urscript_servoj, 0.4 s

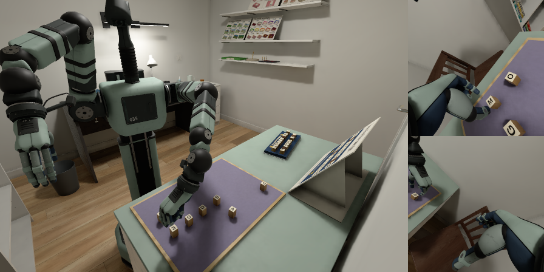R joints 165 -13 -38 115 -39 -18 -2, 483 -293 302, 0 0 -100, 100 0 0, 81, tips 13 -10 103, 18 89 104, 3 90 105, -11 90 102. L joints 105 1 47 59 14 -39 -83, 583 -53 81, 0 1 -100, -14 99 1, 20, tips 13 -17 104, 13 -62 106, 5 -37 62, -8 -34 55. Torso joints 692. Base. Camera 972 -177 561, -77 46 -45, 52 86 -1
servoj([2.8756, -0.2330, -0.6572, 2.0044, -0.6782, -0.3182, -0.0412]) # right
rq_move(0) # right
set_thumb([0.013, -0.010, 0.103]) # right
set_index([0.018, 0.089, 0.104]) # right
set_middle([0.003, 0.090, 0.105]) # right
set_ring([-0.011, 0.090, 0.102]) # right
servoj([1.8280, 0.0247, 0.8240, 1.0250, 0.2429, -0.6724, -1.4566]) # left
rq_move(192) # left
set_thumb([0.013, -0.017, 0.104]) # left
set_index([0.013, -0.062, 0.106]) # left
set_middle([0.005, -0.037, 0.062]) # left
set_ring([-0.008, -0.034, 0.055]) # left
set_torso([0.692])
set_base([0.000, 0.000, 0.0000])

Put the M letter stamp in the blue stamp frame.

servoj([1.7696, 0.0086, 0.8015, 0.9931, 0.2133, -0.6578, -1.4761]) # left
rq_move(197) # left
set_thumb([0.013, -0.018, 0.104]) # left
set_index([0.013, -0.060, 0.106]) # left
set_middle([0.005, -0.037, 0.063]) # left
